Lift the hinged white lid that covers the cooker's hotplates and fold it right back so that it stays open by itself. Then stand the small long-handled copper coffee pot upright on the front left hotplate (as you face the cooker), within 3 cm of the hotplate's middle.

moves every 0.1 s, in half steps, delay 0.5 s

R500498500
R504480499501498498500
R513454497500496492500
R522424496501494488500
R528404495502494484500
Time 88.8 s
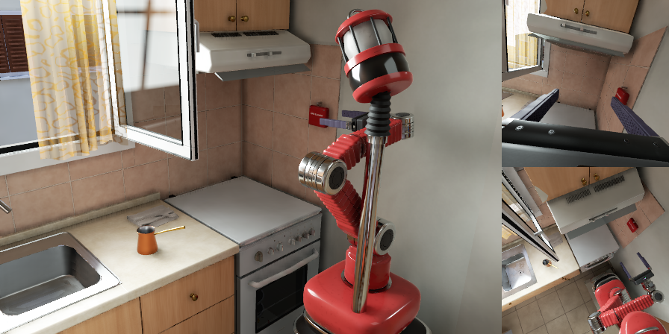C520 R578600662432508573572493569128

R532392498503492482500
R533388501502492480500
R531388500502492480500
R531388502503492480500
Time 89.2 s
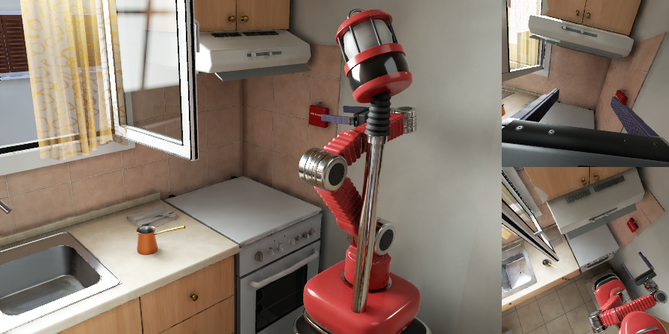C520 R580592662430511571570490570128

R528388506503492480500
R525390507503492480500
R518396509506492479500
R511406513508490479500
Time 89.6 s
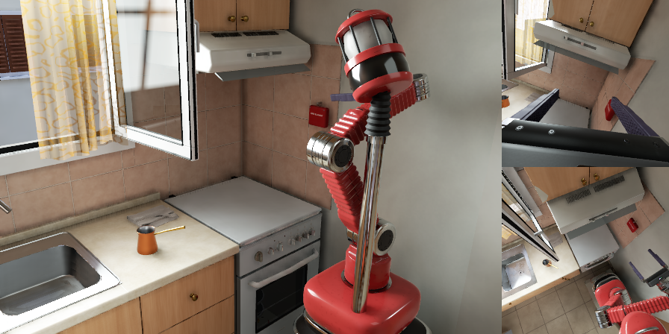C520 R587570661429521568564480574128

R504414516508488479500
R491428516511484476500
R477444516513478475500
R456472515513472475500
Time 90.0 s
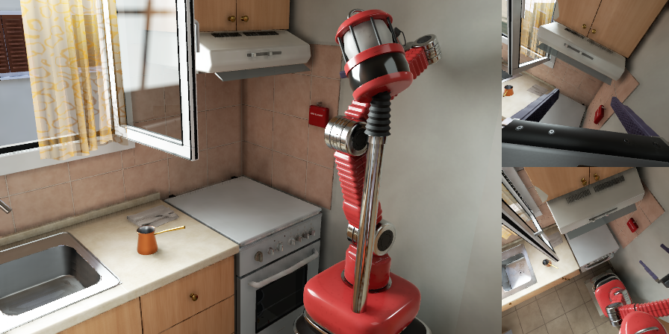C520 R592549663430531564556469577128

R447500512512468478500
R436526505510466480500
R437546501507464483500
R437560497503464482500
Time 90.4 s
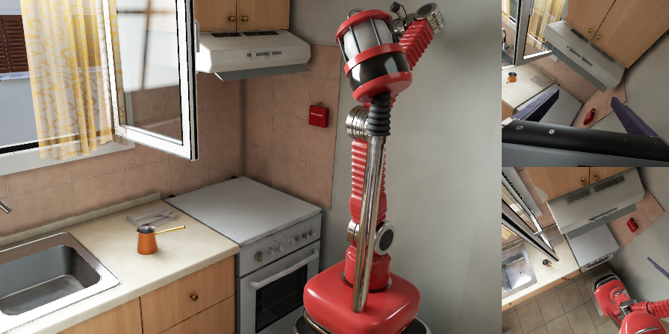C520 R591535666429540559541456580128

R441570494500464484500
R444578491500462484500
R449584490500462484500
R451588488500462484500
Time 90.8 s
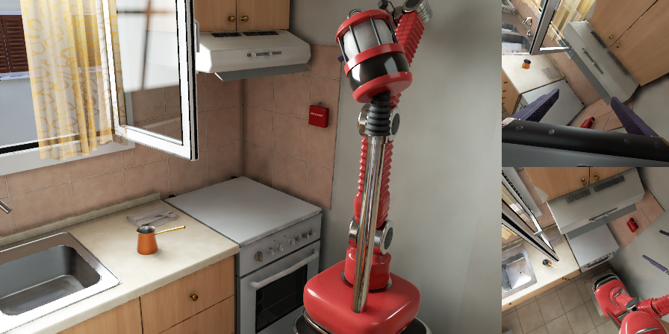C520 R579539668424547544515446583128

R451592488500462485500
R452596493499462489500
R452600495500462492500
R452602499504464495500
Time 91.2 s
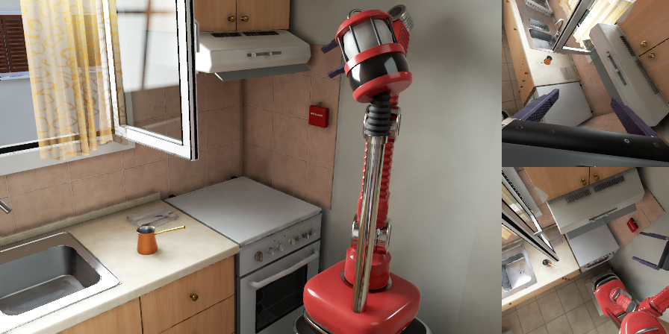C520 R567555666421556524486446583128

R451602503506468500500
R452602507507470504500
R454602508510474509500
R456604509511476511500
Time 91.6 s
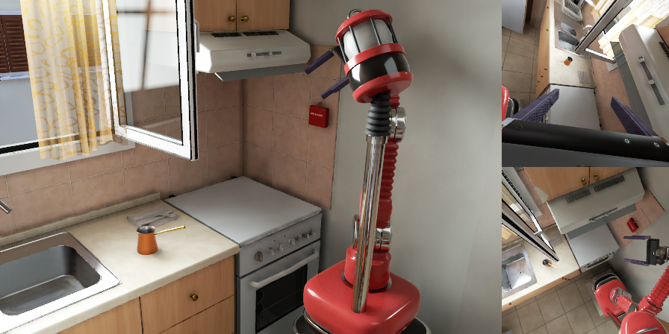C520 R557575664422563503460448575128

R461604506511480513500
R463606506513482514500
R468606502514484516500
R473608499514486518500
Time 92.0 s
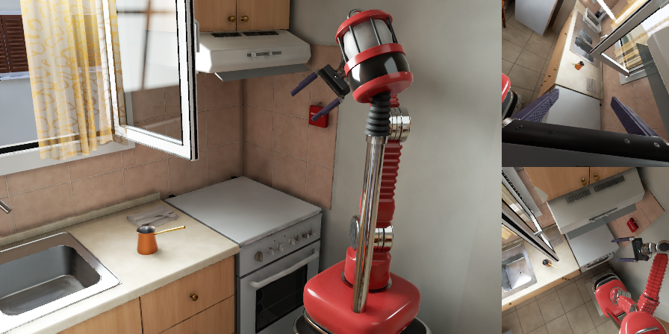C520 R547597665422561489446443562128

R479608494515488521500
R482608491515490521500
R486608490517492521500
R491610489517492521500
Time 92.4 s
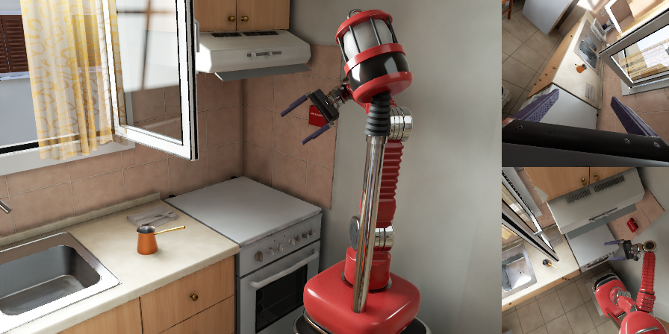C520 R539619666417554482445432549128

R493610488516494523500
R493608488516494523500
R493608488518494524500
R491608487517494521500
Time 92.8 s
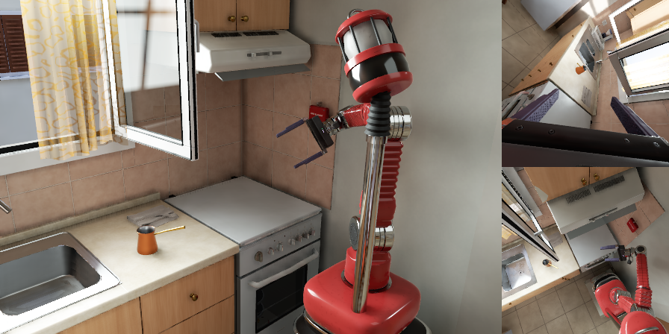C520 R535641664411542480453420537128

R491610487517494521500
R489604487517496521500
R489598487515496521500
R490592485516498519500
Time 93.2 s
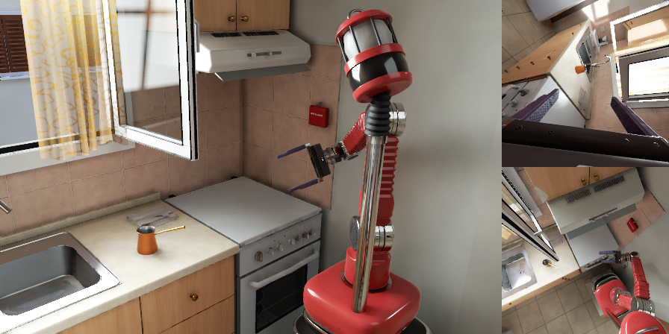C520 R533664662406528480467409525128

R491588487516498519500
R489584487516500519500
R489578487514500516500
R489572487513502514500
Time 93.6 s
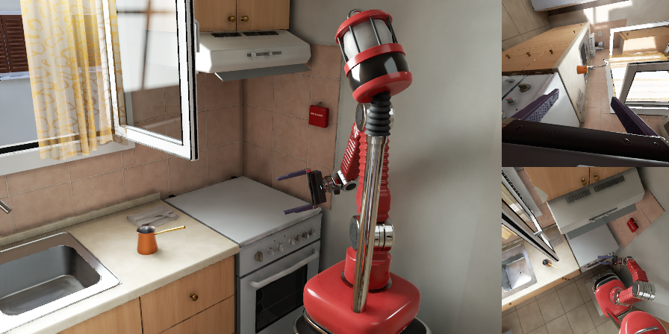C520 R531685659403515479482403514128

R494548492508502508500
R497522497
R501502498502500501500
hold
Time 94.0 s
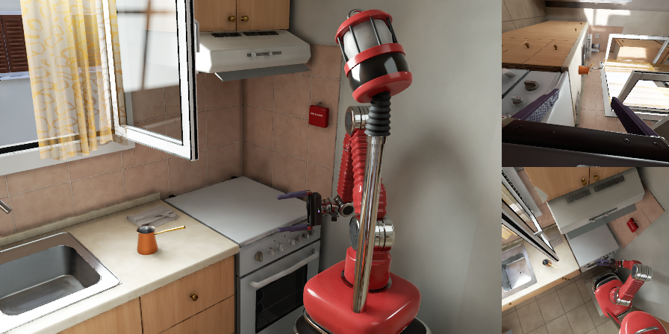C520 R529703656402503479496400504128

hold
R500498500
hold
hold
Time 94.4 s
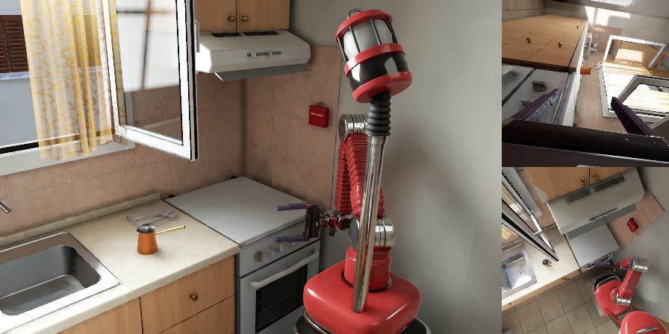C520 R528709655402500480500400500128

hold
R500496500
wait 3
R495504511
R489512524
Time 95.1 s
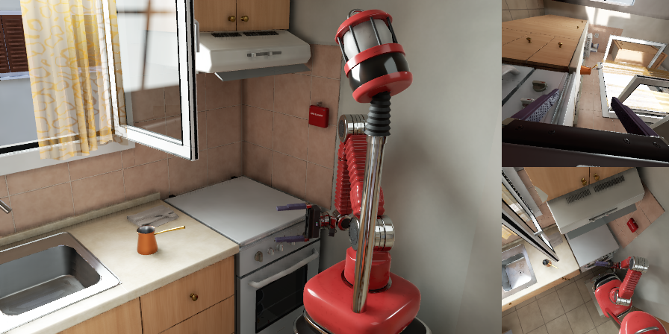C520 R528709655402500480500400500128

R484514529
R483510524
R482504520
R484500514
R490498507
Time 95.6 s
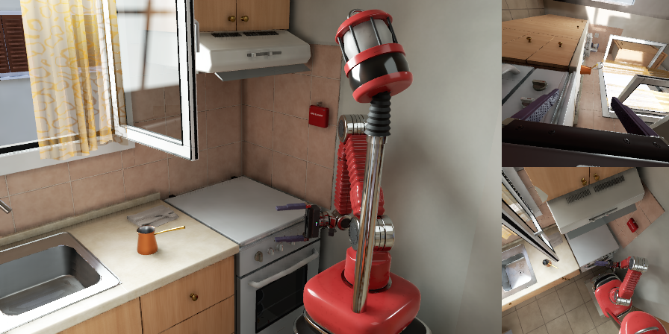C520 R527710657402500480500400500128

hold
hold
R499488502
R499476502
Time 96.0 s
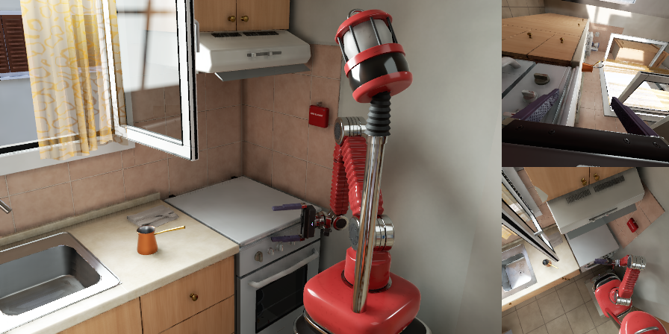C520 R523712661402500480500400500128

R499466502
R498460501502500501500
R496452505
R491444510501502502500
R485434517501506504500
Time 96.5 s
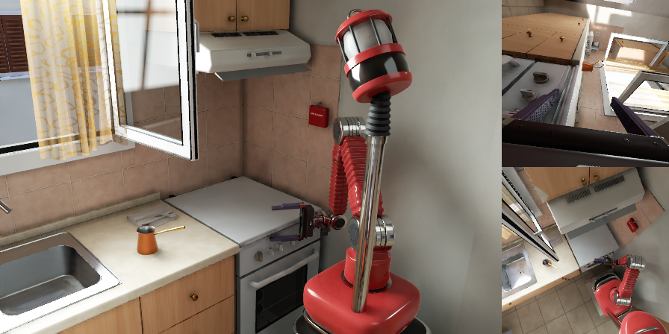C520 R523711661402500480500400501128

R481420524504508507500
R479406523504510507500
R477394525502514507500
R477384525502514507500
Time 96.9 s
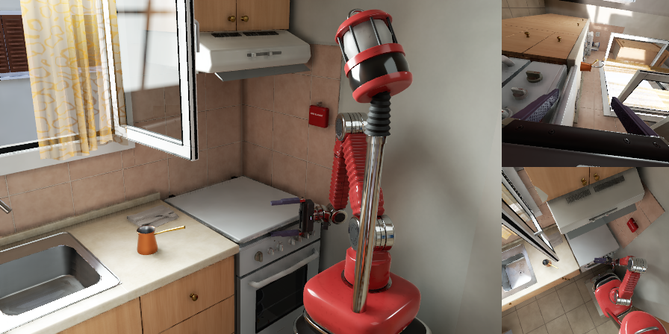C520 R522705661402502479498400501128

R475378528504514509500
R472376532503514513500
R472376534500514515500
R469378537500514515500
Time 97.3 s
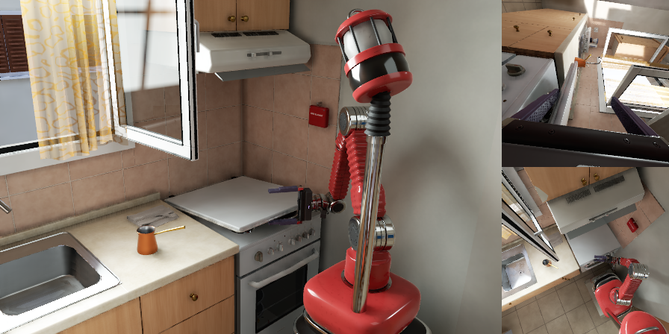C520 R519690665401502485498400501128

R468380541501514517500
R462382547503514518500
R458384553503516519500
R455388556503516519500
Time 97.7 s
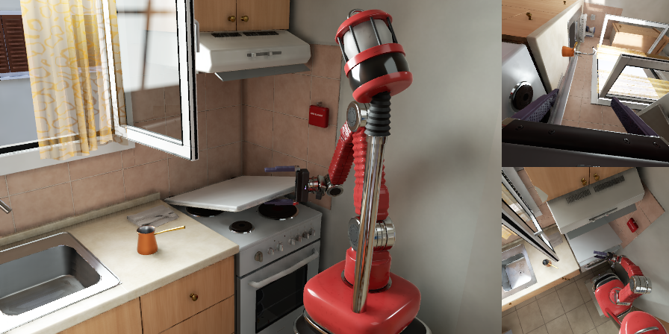C520 R514668671400499494501400501128

R452392559503518519500
R447398564505518518500
R444402567505520518500
R438410572505520518500
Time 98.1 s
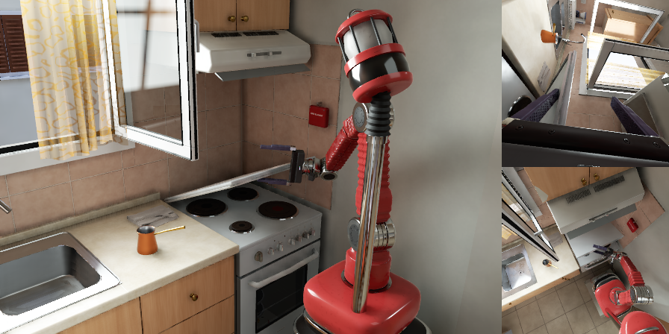C520 R508646679400492503508400500128

R435414575505520518500
R432424579505518518500
R430430580505518518500
R427440583506518516500
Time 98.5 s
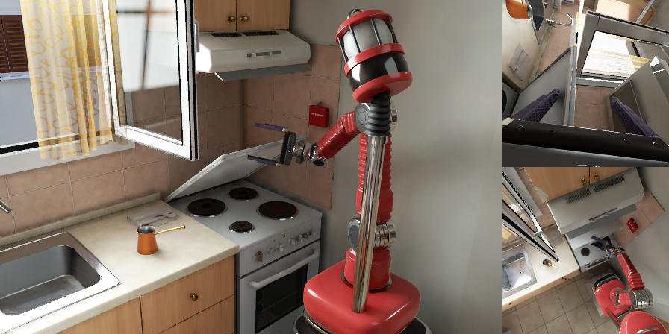C520 R499626690403482514518402498128

R424446585506518514500
R424456587506514510500
R421464588504512507500
R421470590503510505500
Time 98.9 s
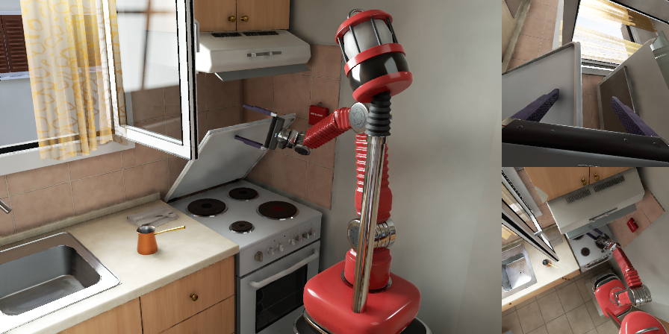C520 R486611705407472525527404493128

R419478590501510502500
R421482588499510502500
R422488586499510502500
R425496583499508502500
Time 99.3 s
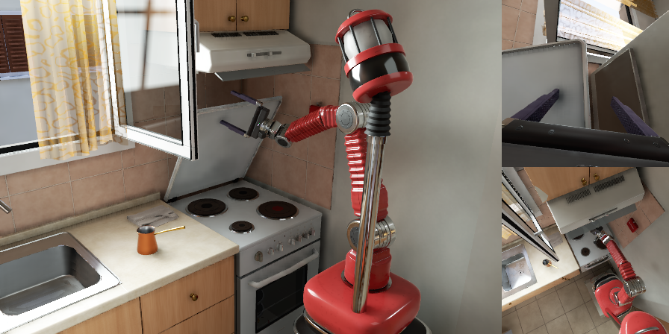C520 R472601721412465533533406487128

R429504578500506500500
R439508568500506500500
R448508558502506501500
R458508546
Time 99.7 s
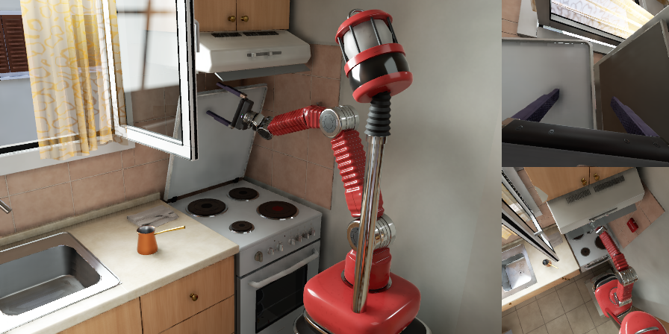C520 R454595740416463539534407484127

R464508540500504500500
R472506532
R479506523500504500500
R490502514
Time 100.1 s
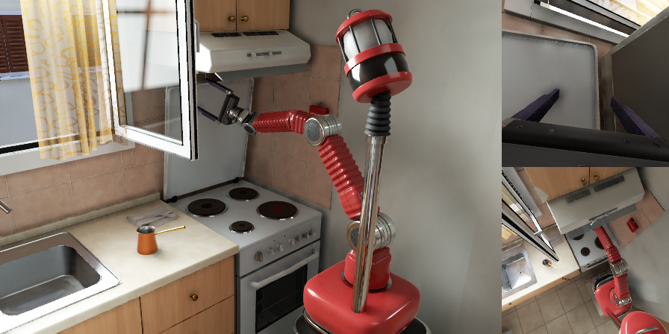C520 R443595753417463542533407483127

hold
hold
R503518482492500498500
R507538460483500493500
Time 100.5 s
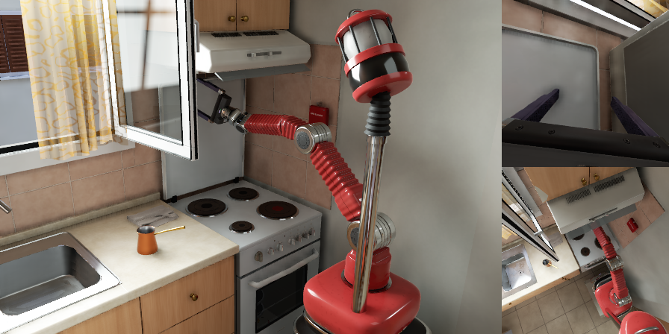C520 R436596760418463543533407482128

R509552430474500489500
R510564418467498485500
R511570410465498484500
R510572411464498482500
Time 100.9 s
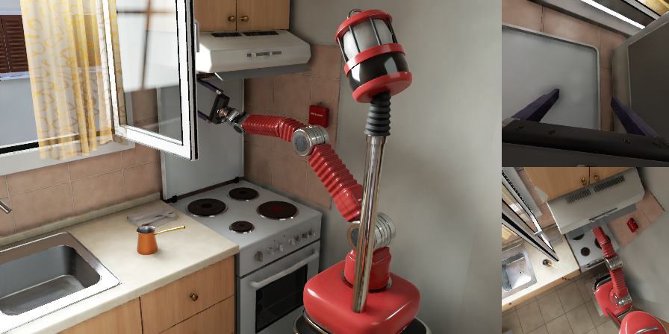C520 R435597761418463544532407482128

R509570409464498482500
R509568409463498483500
R509570409463500483500
R509572407463500483500
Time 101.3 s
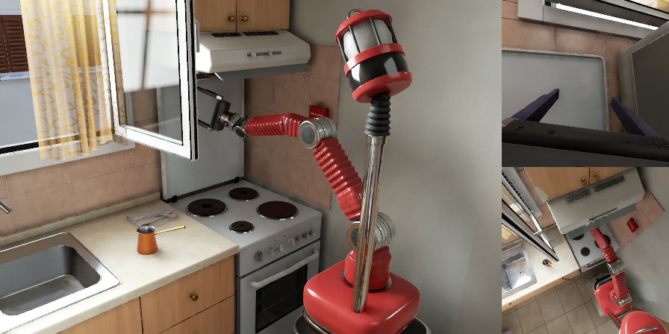C520 R437609747416479549525403501128

R512572406463500483500
R514574406465502484500
R514574406467502485500
R516576407468502487500
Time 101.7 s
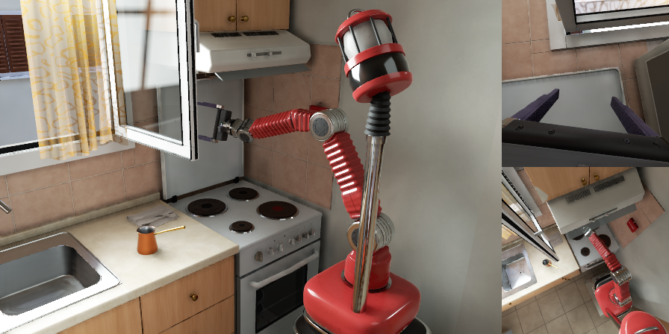C520 R439623729414501551514404525128

R516576407470502488500
R514576404470502488500
R514576404472504488500
R516578407472504488500
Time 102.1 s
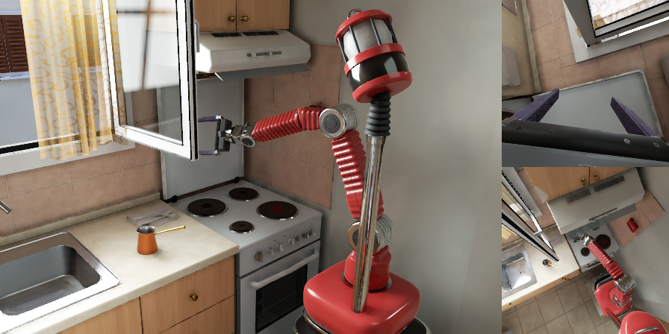C520 R442638710416523550505412548128

R515574409475502491500
R514572413477502492500
R515570415477502492500
R513568414477502492500
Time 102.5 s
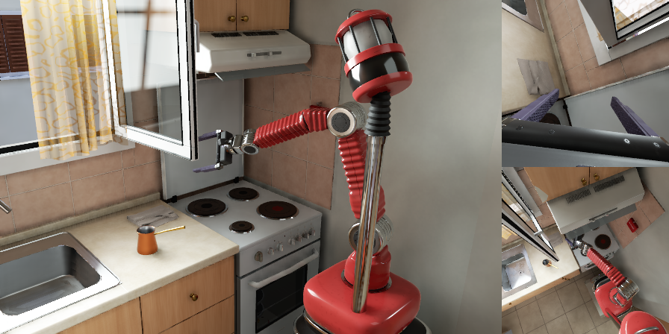C520 R445653692420539545499424565128

R513568414477504492500
R513566414479504492500
R514564413479504494500
R513564410479506494500
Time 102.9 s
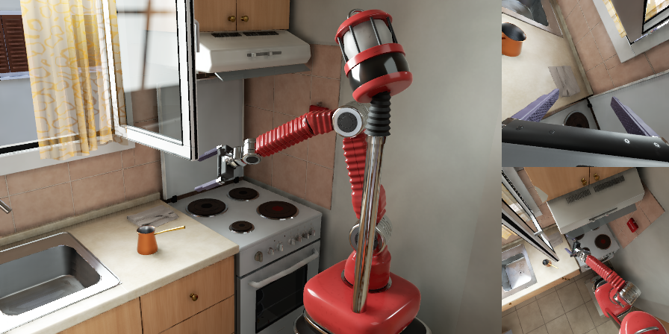C520 R448668674424551540497436577128

R508566405476508495500
R503568399476510495500
R494564396473514499500
R479552397472518503500
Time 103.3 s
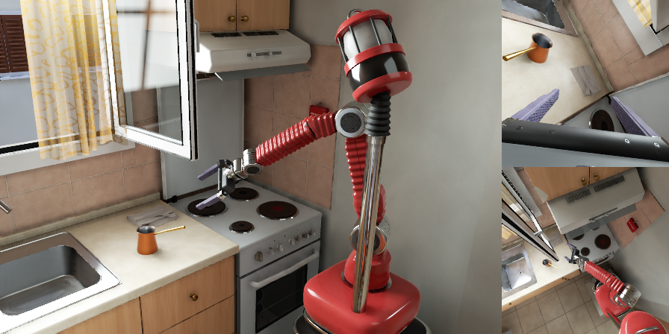C520 R451681658428561533496449586128

R456534405471522507500
R436512418470524510500
R415488439470526517500
R406470457474526520500
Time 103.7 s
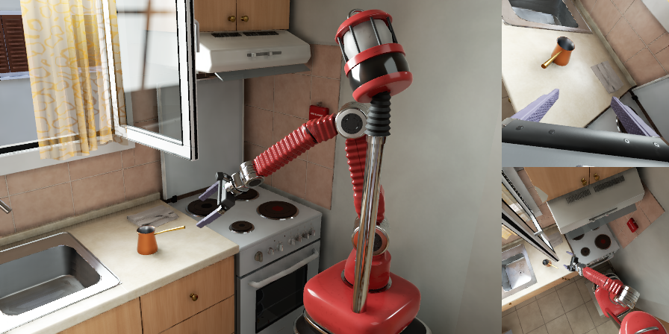C520 R452694639432568527500463593128

R409460475479522517500
R425460485484516514500
R454470495491508510500
R480484498496504505500
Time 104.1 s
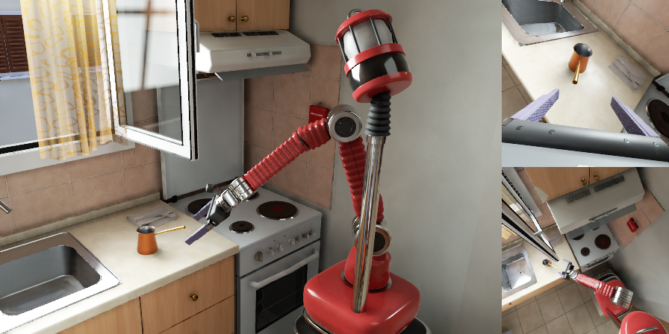C520 R442700621432569524516483597128

hold
R498496499
hold
hold
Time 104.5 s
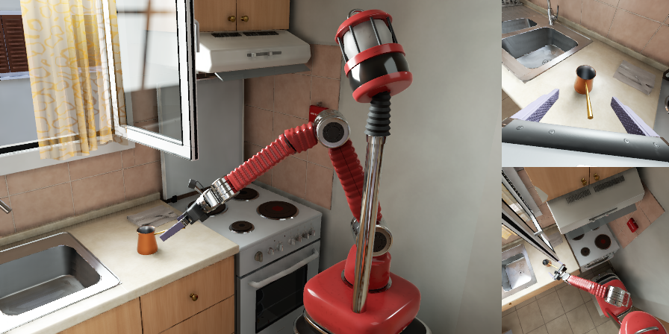C520 R426693616428565525532499595128

hold
R484506506497504495494
R466516511496506491485
R448526515494510486500
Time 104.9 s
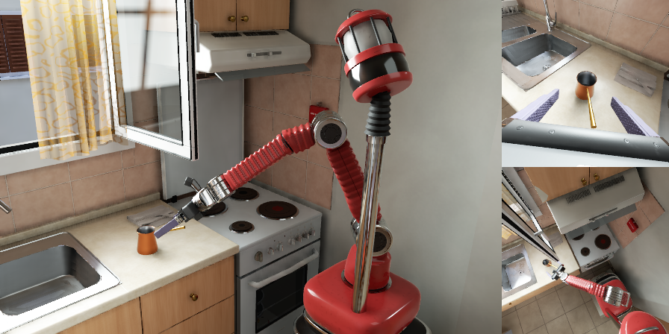C520 R424692616428564525532500595128

R441532517493512481479
R439538518493512481500
R443540517494508486487
R450538517494506490500
R458536517495504495486
